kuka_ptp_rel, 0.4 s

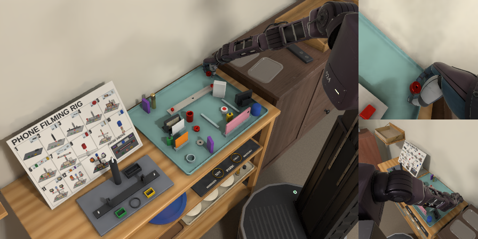R joints 9 46 -17 33 33 -20 46, 338 -597 21, 0 0 -100, 56 -83 0, 23, tips 13 15 105, 13 64 105, 6 37 62, -8 34 55, -18 33 50. Torso joints 832. Base. Camera 647 666 1184, -8 -65 -76, -99 14 -1

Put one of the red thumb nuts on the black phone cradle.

GRIP(10.4)
SET_thumb({thumb_x 0.1, thumb_y 4.4, thumb_z 0.0})
SET_index({index_x 0.1, index_y -4.6, index_z 0.0})
